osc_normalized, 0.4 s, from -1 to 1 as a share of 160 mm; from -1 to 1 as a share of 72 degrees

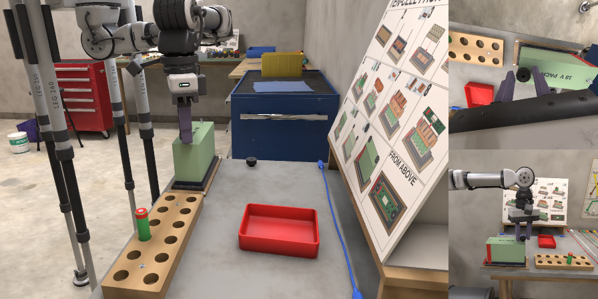R 762 -56 125, 0 0 -100, -89 46 0, 33. Camera 1273 -373 327, -72 59 -37, 64 77 -3

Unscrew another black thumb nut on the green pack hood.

[-0.001, -0.001, 0.001, 0.000, -0.001, -0.688, 0.40]
